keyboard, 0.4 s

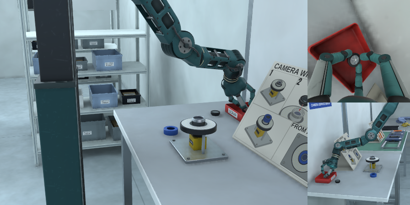R 388 436 1403, 58 79 19, 64 -30 -71, 30, tips 0 -28 152, 10 6 146, -25 14 151. Base. Camera 481, 0 29 96, 100 0 0

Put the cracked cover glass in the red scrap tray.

> a1 f16 x15
